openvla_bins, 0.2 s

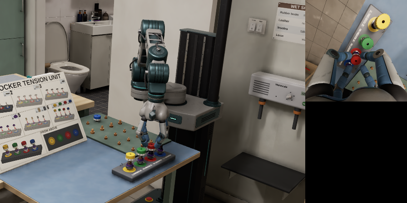R -3 147 1590, -9 95 31, -63 -29 72, 40, tips 0 -29 158, 29 0 158, 0 30 157, -30 0 158. Base. Camera 722, 9 -95 -31

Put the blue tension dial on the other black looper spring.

123 114 133 129 119 125 63 128 128 128 128 128 128 128 128 128 128 128 128 128 128 128
